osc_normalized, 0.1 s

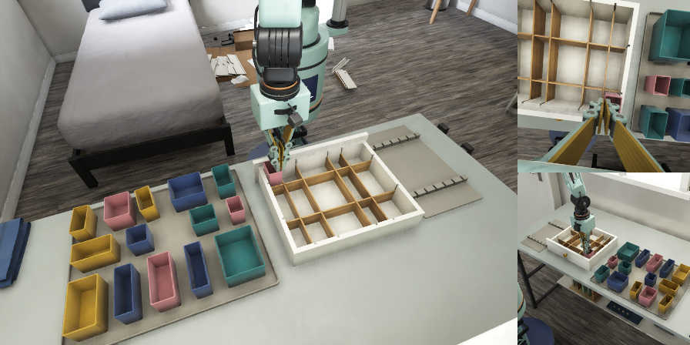R 522 -254 111, 0 0 -100, -3 -100 0, 2. Camera 1055 -462 713, -64 18 -75, 32 95 -5

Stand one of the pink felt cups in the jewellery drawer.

[-0.002, -0.001, -0.053, 0.000, 0.000, 0.000, 1.00]
